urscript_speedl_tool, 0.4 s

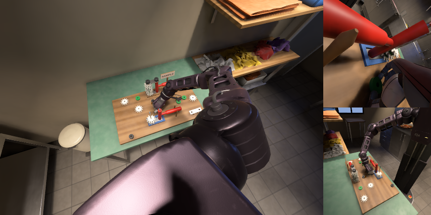R -25 690 361, -20 97 16, -63 0 -78, 16, tips 13 19 90, 14 59 91, 5 37 58, -8 34 52, -18 33 47. Base. Head -39 62. Camera 710, 0 88 47, 100 0 0

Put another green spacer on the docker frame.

speedl(in_tool([-0.023, 0.010, -0.097, 0.00, 0.00, 0.00]), a=5)
rq_move(216)
set_thumb([0.002, -0.002, 0.002])
set_index([-0.001, 0.003, 0.003])
set_middle([0.000, 0.000, -0.005])
set_ring([0.000, 0.000, -0.006])
set_little([-0.001, 0.000, -0.006])
set_base([0.000, 0.000, 0.000])
set_head([0.00, 0.00])
